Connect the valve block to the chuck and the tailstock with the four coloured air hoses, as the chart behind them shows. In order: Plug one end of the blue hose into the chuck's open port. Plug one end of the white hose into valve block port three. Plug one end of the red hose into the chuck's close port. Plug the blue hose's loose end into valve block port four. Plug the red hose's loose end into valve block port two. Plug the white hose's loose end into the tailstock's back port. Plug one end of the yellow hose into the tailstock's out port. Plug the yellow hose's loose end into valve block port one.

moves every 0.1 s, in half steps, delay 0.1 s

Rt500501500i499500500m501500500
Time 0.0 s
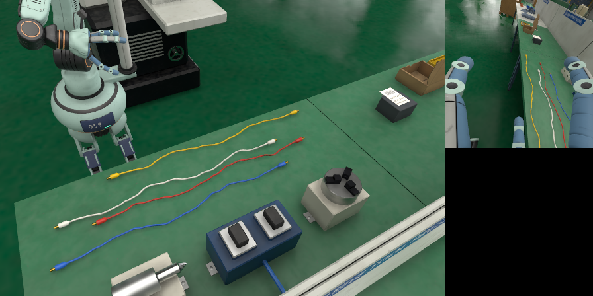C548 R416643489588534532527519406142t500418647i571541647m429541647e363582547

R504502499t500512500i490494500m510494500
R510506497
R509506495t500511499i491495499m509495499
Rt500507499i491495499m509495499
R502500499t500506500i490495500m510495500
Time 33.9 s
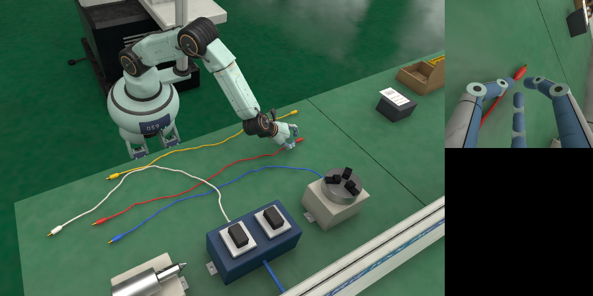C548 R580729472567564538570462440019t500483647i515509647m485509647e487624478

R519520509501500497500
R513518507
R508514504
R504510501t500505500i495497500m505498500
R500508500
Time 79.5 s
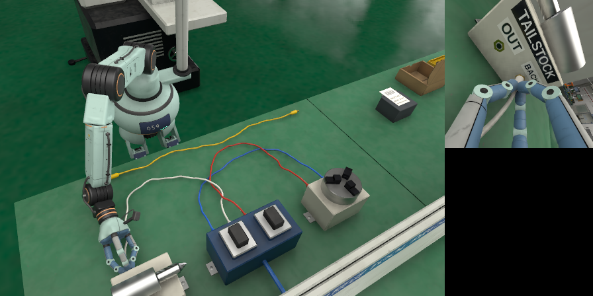C548 R440727336550526417432452444002t500491646i504503644m490509647e419640438

hold
hold
R499498503t500505498i498499499m505495496
R499494503503500501500t500500499i503502501m501497498
R496476508508500504500t500494500i509505502m495500500
R493458517513502508500t500493500i510506502m494502500
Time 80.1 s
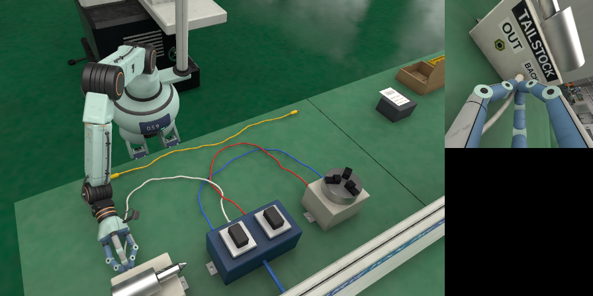C548 R440727337550527418432452444003t500490647i506503645m491507646e419639438

R488456535518512511500t500493500
R487460552520522510500
R489470564519528509500
R488480569517532507500
R488488569516534505500
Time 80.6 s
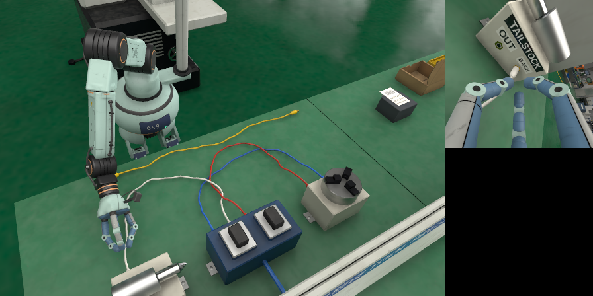C548 R436717349533544416427455448018t500483646i515509647m485509647e423619449

R488490569516534503500
R488492569513534502500
R489492571513536502500
R487494571515536502500
R487496573513536500500
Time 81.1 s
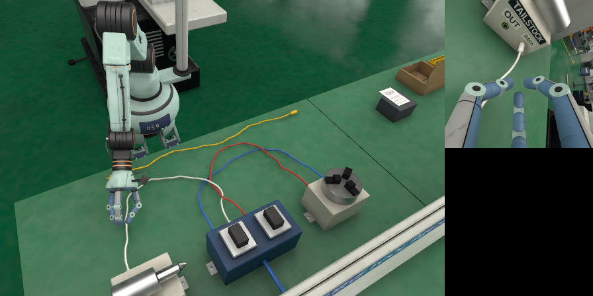C548 R432714368504555417415459468019t500482646i515509647m485509647e430604463

R488500575512536498500
R486502576510536499500
R487502578508536500500
R486504582508538500500
R485508586508538498500
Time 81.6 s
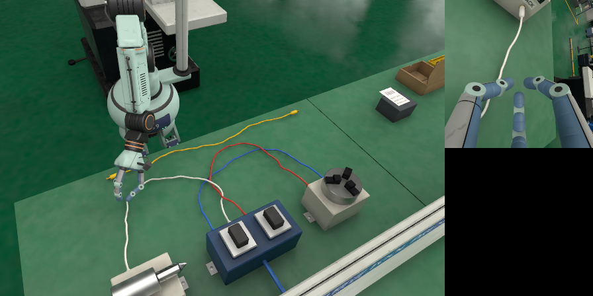C548 R428714389479562425408462494019t500482646i515509647m485509647e436596474

R486512588506538498500
R486514588502538499500
R485516591500538500500
R486520588501538502500
R485524580501538502500
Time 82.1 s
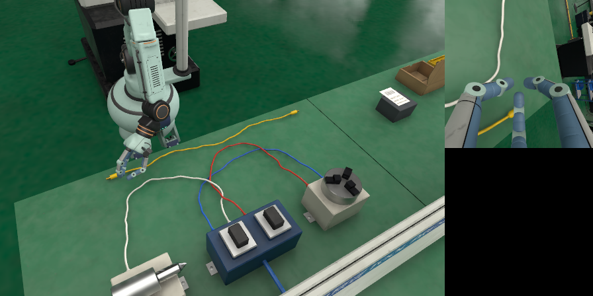C548 R423717414456564438411463525019t500482646i515509647m485509647e441594480

R484530570502538499500
R485534559502538499500
R486534542501534502500
R491532524501526502500
R493528511500520500500
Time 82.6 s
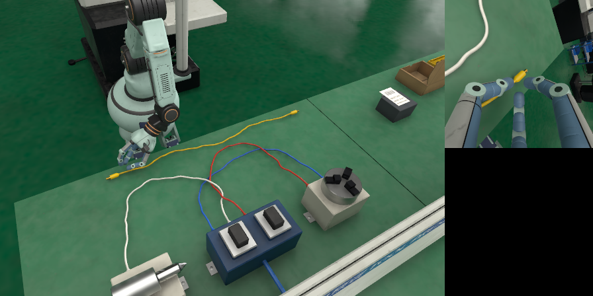C548 R419725430438564455423462552019t500482646i515509647m485509647e449598476

R495522504500514500500
hold
hold
hold
R489504493
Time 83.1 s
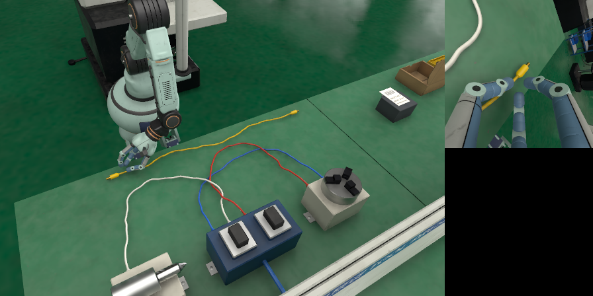C548 R418728431434564460428462558019t500482646i515509647m485509647e452602472

R479506488499500503500
R476510484
R476514484499500503500
R479516488499500503500
R487514492
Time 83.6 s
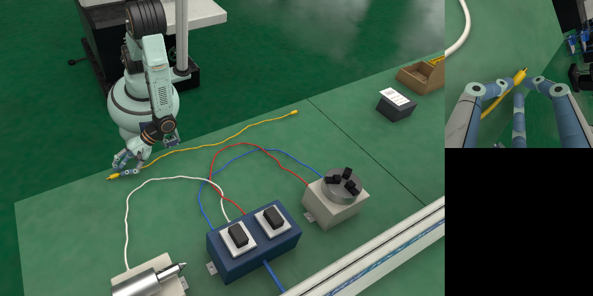C548 R413731428433562460429461558019t500482646i515509647m485509647e450605468

R492512496
R497510499t500504501i495497500m504497500
R499508498
R500508500t500505500m504497500
R500508500t500506500i495497500m505497500
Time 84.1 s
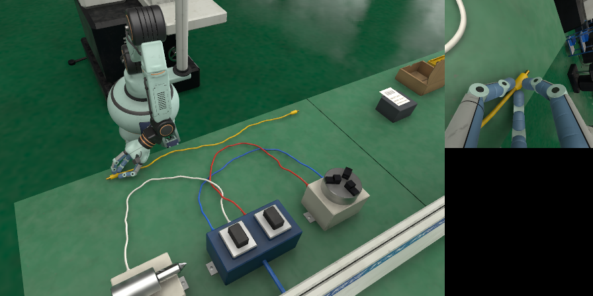C548 R411734427433562460429461558011t500486647i511507647m488507647e450608464

R500508500t500501500i495497500m501500500
Rt500501500i498498499m502498499
Rt500506497i490494494m509493495
hold
hold
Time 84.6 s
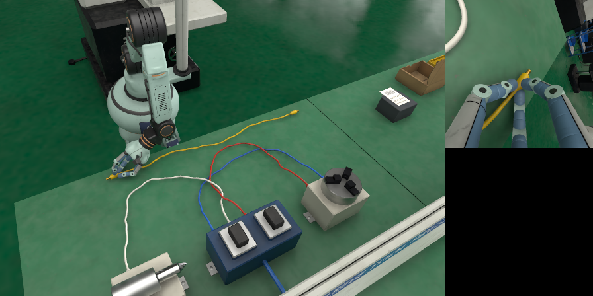C548 R411734427433562459429461559007t500489646i510507648m490507647e450609464

R500500500
R500492500
R498480501
R498472501
R500472500i495497497
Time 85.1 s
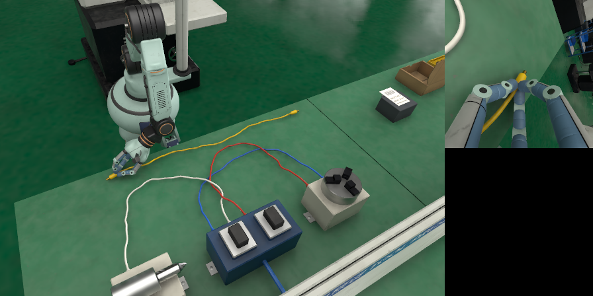C548 R411731427433562460429461558002t500489646i505503645m491506647e449607465

R500476500
R500486500
hold
R500498500
hold
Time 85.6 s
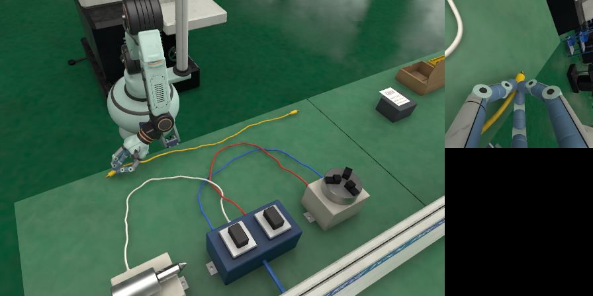C548 R411727427433562460429461558002t500490646i505503645m491506647e448603469

R500498500501498502500
R503492497499492503500
R504482492498482501500
R506474486499474503500
R509470481497468503500
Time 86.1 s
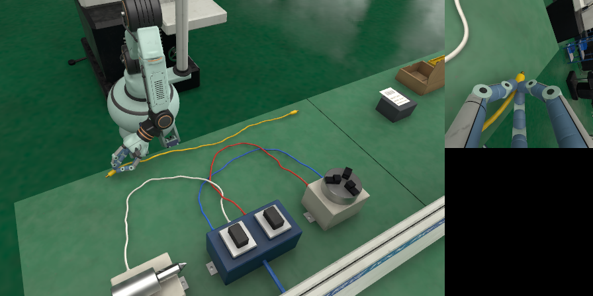C548 R412724425436561453424461552002t500490646i505503644m491506647e447601471

R513470475497464503500
R516472472497464505500
R518476465495464506500
R520480462493464504500
R522484457493464504500
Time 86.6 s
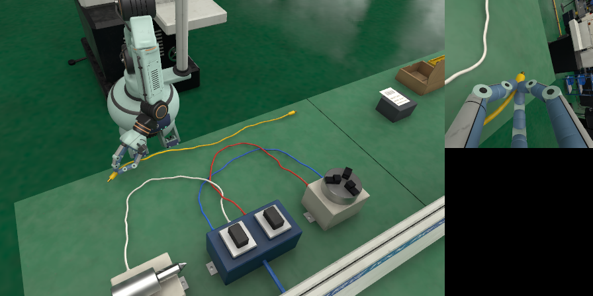C548 R417717417453557433413458526002t500490646i505503644m491506647e442596477

R525488452493464504500
R527492447490464503500
R528496443490464503500
R531500438490464503500
R532502435488466502500
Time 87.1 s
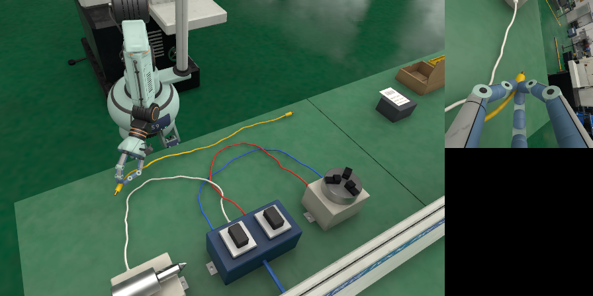C548 R424715402477550417410456499002t500490646i505503644m491506647e439597473

R533506431488466502500
R536508428488464502500
R537510425489464499500
R537512423489464499500
R536516422489464499500
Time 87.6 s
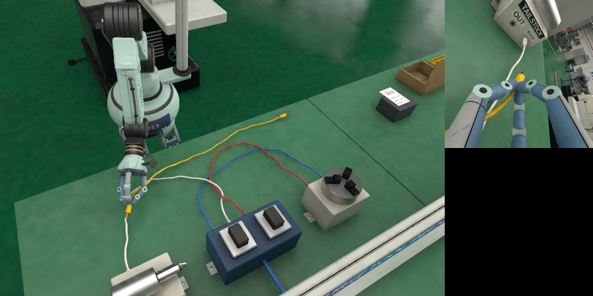C548 R435717383505541409415454475002t500490646i504503644m491506647e435605463

R537520419489464499500
R539524418491464499500
R541528418493464498500
R536528428495468497500
R529526440497476497500
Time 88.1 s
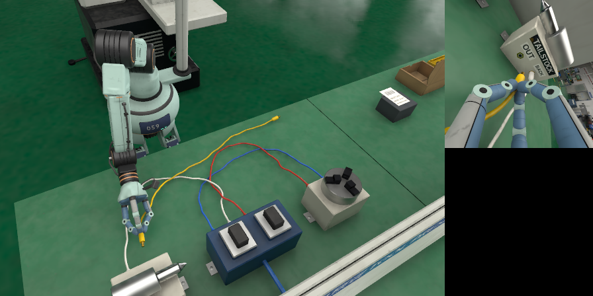C548 R446723361535534413426452452002t500490646i504503644m491506647e429619450

R522520455497482499500
R516516470500488500500
R508510485500494500500
hold
hold
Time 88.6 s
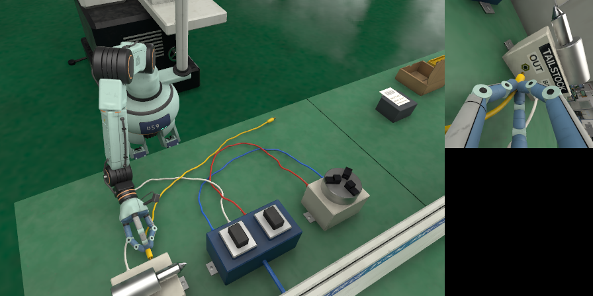C548 R451727352546533417432452444002t500490646i504503644m491506647e427628443

hold
R503498491500498500500
R507496483499494498500
R509498482
R508498485498498501500
hold
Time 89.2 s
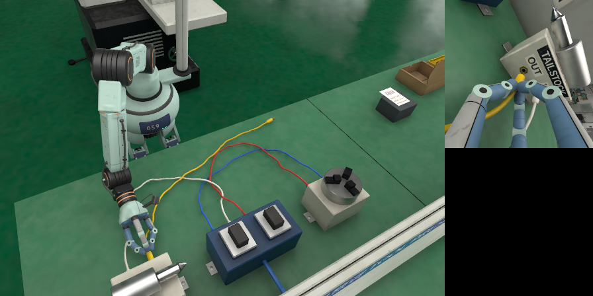C548 R452727349548532418433453442002t500490646i504503644m491506647e427630443

R501500497500500500500
hold
hold
R500502500
R502502499
R503502497
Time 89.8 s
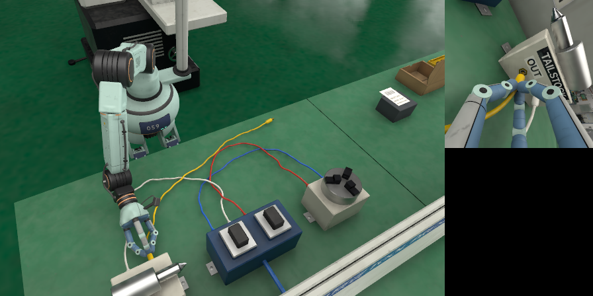C548 R453727348548532418434452442002t500490646i504503644m491506647e427630442

R506500492
R507500489497500499500
R507500487495500497500
R507500487494500495500
R510498484492500496500
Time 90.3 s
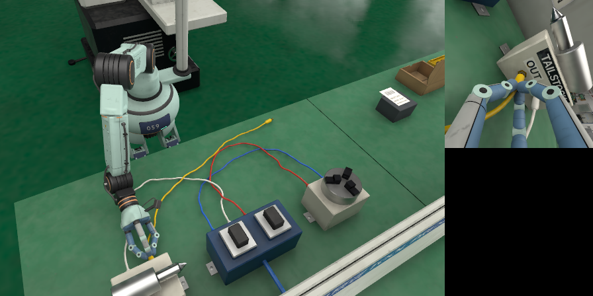C548 R454727346549529418433452443001t500490646i504502644m491506647e428632441

R511500482
R513498481
R517496476i497498499
R520498471
R515500474
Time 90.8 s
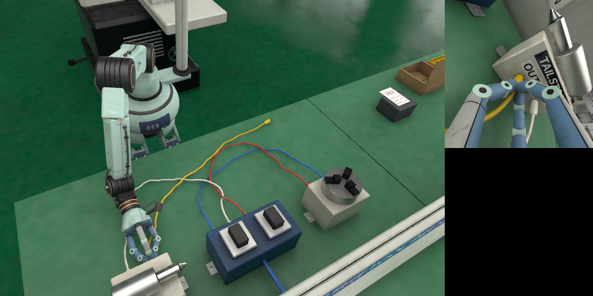C548 R456727344549527417432451445002t500490646i504503644m490507647e429635440

R516498472
hold
R514500477
R505502490
R499502503
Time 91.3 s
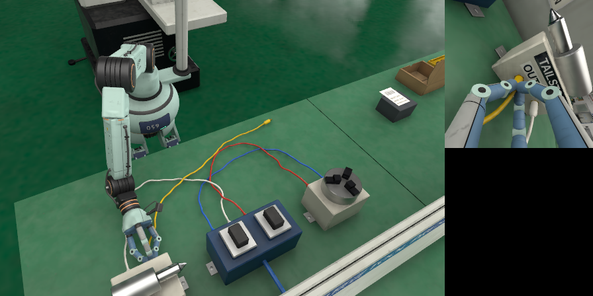C548 R456727343549527417433451444002t500489646i503502644m490507647e429635440

R496502508497500499500
R496502508
hold
Rt500506497i497498498
R499500503
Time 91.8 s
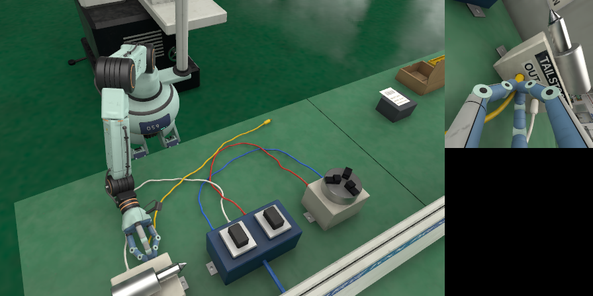C548 R455727345549526417432451445001t500490646i504502644m491507647e428635440

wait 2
R499498503t500503499i501500500m504496497
R499494503t500497499i507504501m498499498
R496476508508500504500t500493500i511506502m494502499
R495460518515498508500t500493500i510506502m493502500
R512456544516488512500
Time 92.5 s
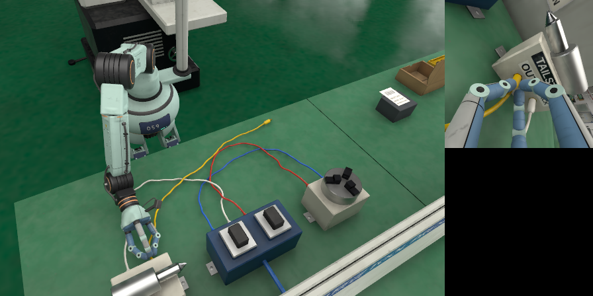C548 R455724346548530418433452443010t500486646i511506646m489507645e428632442

R532460568517480514500t500498500m497501501
R545472582516474512500
R551482589514470510500
R553488588511470509500
R555490588509470508500
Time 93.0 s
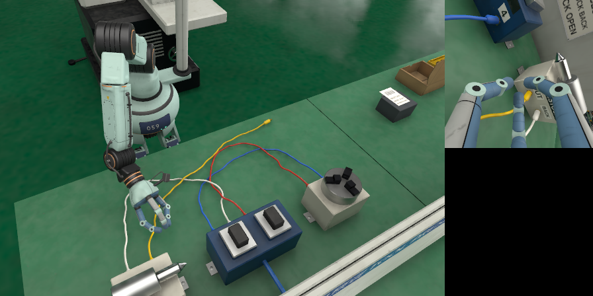C548 R465716366560546434452455425019t500482646i515509647m485508647e430614453

R557492589509468508500
R557494589509468510500
R555494590507468510500
R555496590507468508500
R555496588504470507500
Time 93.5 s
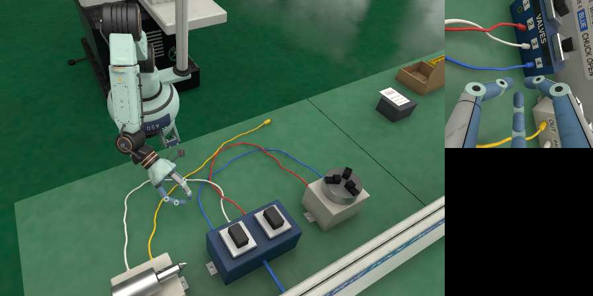C548 R480714390571555456478458412019t500482646i515509647m485509647e434605462

R557496587504470507500
R557498589504470507500
R557500589504470507500
R555500588502470506500
R555500588502470506500
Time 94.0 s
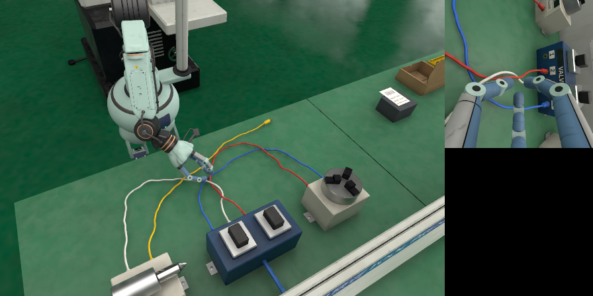C548 R496714415576561478506460409019t500482646i515509647m485509647e439599470

R555500588502472506500
R555502590501474504500
R555504588501474502500
R555504588501472502500
R557506587503472501500
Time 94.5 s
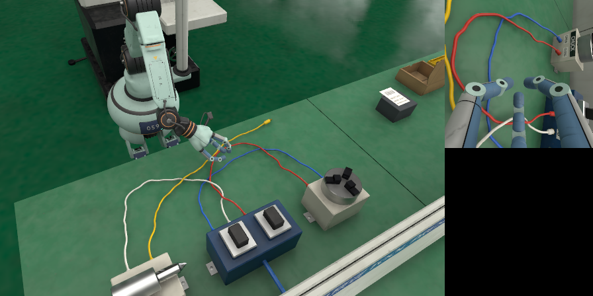C548 R511714439577564497530461413019t500482646i515509647m485509647e446596477

R555506590503474501500
R555508588500476500500
R555508588500474500500
R554510586502474499500
R555512588502474499500
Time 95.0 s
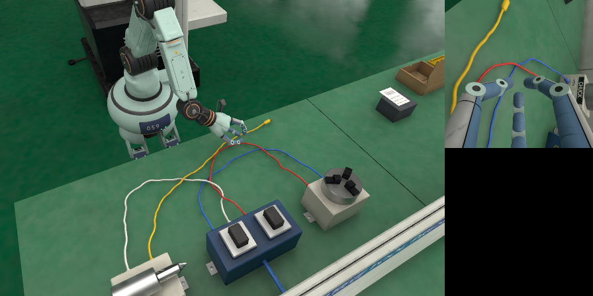C548 R527716464574565516551462423019t500482646i515509647m485509647e454596482

R554514586501472497500
R557518587499470498500
R555524583500468500500
R552526578502468499500
R543528562502470499500
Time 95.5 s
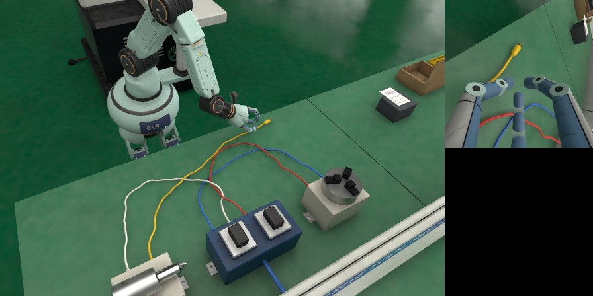C548 R542721488567565536570462439019t500482646i515509647m485509647e466601485

R530528541500476500500
R517524522499482498500
R509518510499488498500
R503510503500494500500
hold
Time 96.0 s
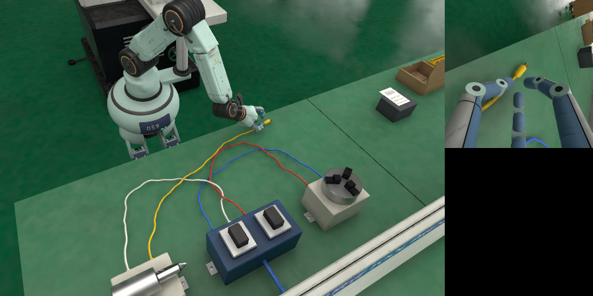C548 R548728496560564548579461453019t500482646i515509647m485509647e475608484

hold
R508504506502500499500
R517510514503500497500
R522516518503500497500
R522518516503500497500
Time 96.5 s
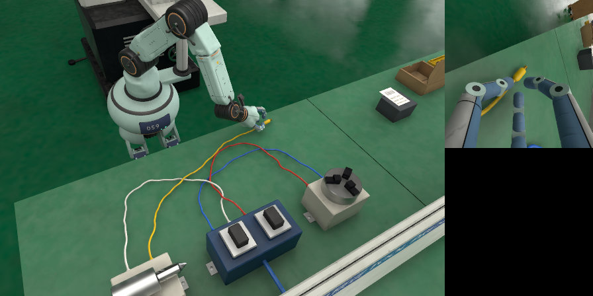C548 R550729498560563549579461452019t500482646i515509647m485509647e477610484

R517518514
R511516509
R506514505
R503510501t500504500i495498500m505498500
R501506502
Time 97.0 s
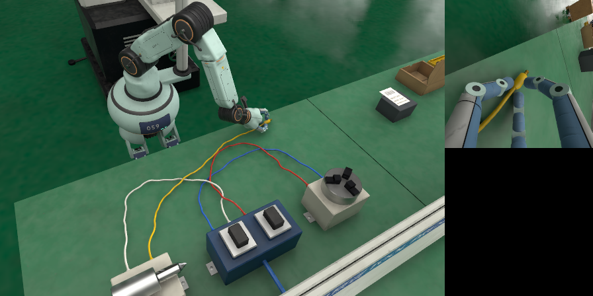C548 R553734501561562550579461452019t500482646i515509647m485508647e482614484

R500506500t500504500i495497500m505498500
R500508500t500504500i495497500m505497500
R500508500t500504500i495497500m505497500
R500508500t500499501i497498500m500499500
Rt500504498i492495496m507495496
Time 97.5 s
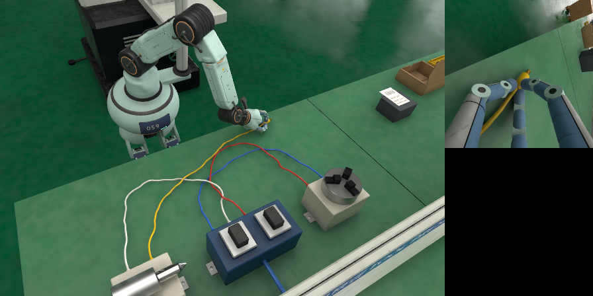C548 R553735501561561550578461452007t500488646i510506648m491507648e483616483

Rt500506497i490494494m509493494
Rt500506498m509494495
R500500500
R500492500
R502482499500498500500
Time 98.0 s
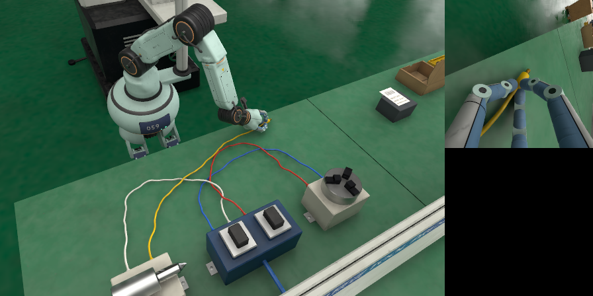C548 R553734501561561550578461452005t500489647i509505647m492506647e483616483

R500474500
R500470500m507494496
R500474500
R500486500
hold
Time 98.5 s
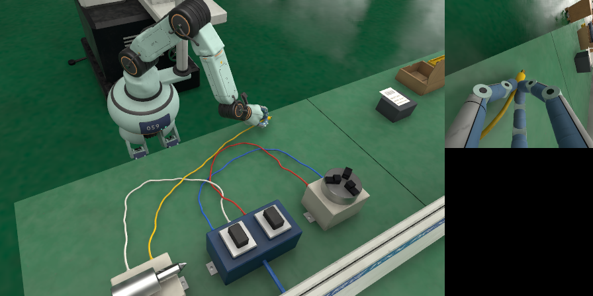C548 R553728501561561550579461452002t500489647i505502645m492506647e480611485

R500500500
hold
R500498500500502500500
R498488501500508500500
R497474499502518499500
R496462495501526497500
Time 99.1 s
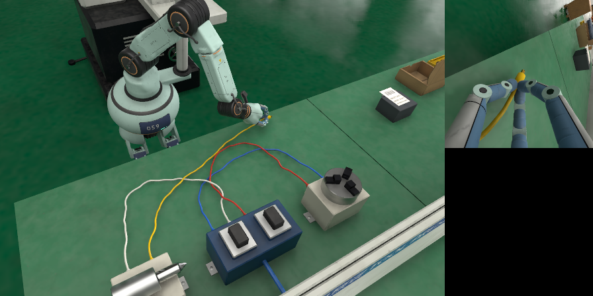C548 R553726501563561548577461449001t500489647i505502645m492506647e479610486

R495456491501532497500
R493456485501536497500i495498498
R491460480501536496500
R489464472503536495500
R487470464503534495500
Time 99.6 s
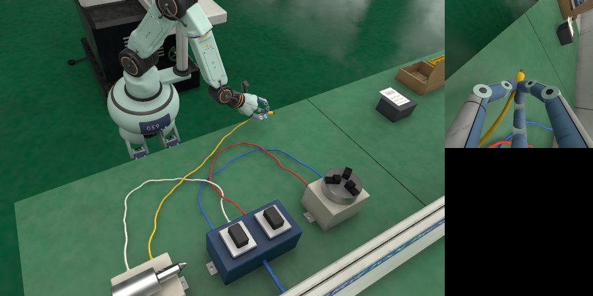C548 R552715496577559526556460427001t500489647i505502645m492506647e470600492

R484474457501536496500
R483478453501536496500
R483482447500536494500
R481486439500536494500
R479490433500536494500
